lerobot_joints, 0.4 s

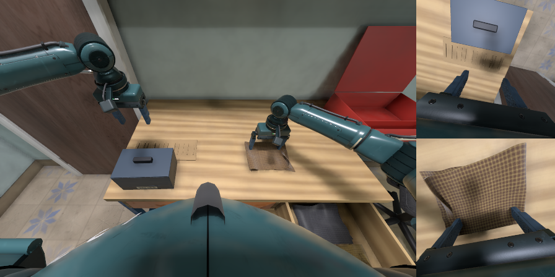R joints 61 43 -72 88 69 -86 41, 497 -244 799, 0 0 -100, -1 100 0, 109. L joints 98 53 -94 106 91 -87 53, 471 239 974, 10 0 -99, 0 100 0, 73. Torso joints 371. Base. Head 0 49. Camera 107 0 1297, 66 0 -75, 0 -100 0
{"right_j1.pos": 60.6, "right_j2.pos": 43.4, "right_j3.pos": -72.2, "right_j4.pos": 87.7, "right_j5.pos": 69.0, "right_j6.pos": -86.0, "right_j7.pos": 41.4, "right_grip.pos": 100, "left_j1.pos": 98.5, "left_j2.pos": 52.9, "left_j3.pos": -94.4, "left_j4.pos": 105.6, "left_j5.pos": 90.7, "left_j6.pos": -87.3, "left_j7.pos": 52.7, "left_grip.pos": 67, "t1.pos": 371.5, "forward.pos": 0.0, "left.pos": 0.0, "turn_left.pos": 0.0, "pan.pos": -0.1, "tilt.pos": 48.8}

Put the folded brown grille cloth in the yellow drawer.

{"right_j1.pos": 61.4, "right_j2.pos": 46.0, "right_j3.pos": -71.1, "right_j4.pos": 89.8, "right_j5.pos": 70.3, "right_j6.pos": -87.4, "right_j7.pos": 40.5, "right_grip.pos": 95, "left_j1.pos": 98.5, "left_j2.pos": 52.9, "left_j3.pos": -94.4, "left_j4.pos": 105.6, "left_j5.pos": 90.7, "left_j6.pos": -87.3, "left_j7.pos": 52.7, "left_grip.pos": 67, "t1.pos": 371.5, "forward.pos": 0.0, "left.pos": 0.0, "turn_left.pos": 0.0, "pan.pos": 0.0, "tilt.pos": 48.7}
